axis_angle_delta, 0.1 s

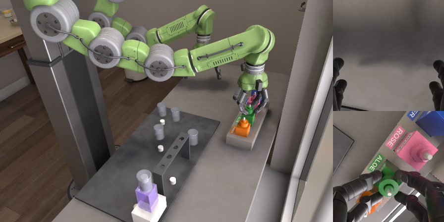R 657 -21 854, 1 0 -100, 86 51 1, 17, tips 19 -17 146, 18 17 146, -18 16 146, -18 -17 146. L 427 233 818, 3 -17 -99, 99 17 0, 126, tips 18 74 147, 18 -74 147, -18 -74 147, -18 74 147. Base. Camera 687 -863 1453, -31 74 -59, 94 34 -6

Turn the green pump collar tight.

right position: 0.0 0.0 0.0; rotation: -0.02 0.01 1.00 31.4; gripper: 2.1; thumb: 0.0 -0.2 0.1; index: 0.0 0.2 0.1; middle: 0.0 0.2 0.1; ring: 0.0 -0.1 0.1
left position: 0.0 0.0 0.0
base: 0.0 0.0 0.0
